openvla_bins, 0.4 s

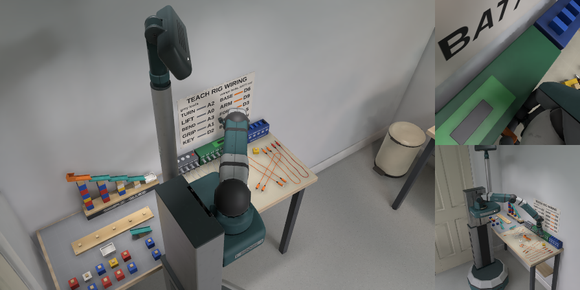R 48 39 1946, -51 76 40, 66 5 75, 0, tips 16 36 105, 19 56 107, 7 45 63. Base. Camera 1449, 1 -70 -71

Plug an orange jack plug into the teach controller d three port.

131 131 125 128 128 128 0 127 123 131 127 133 131 128 128 128 128 128 128
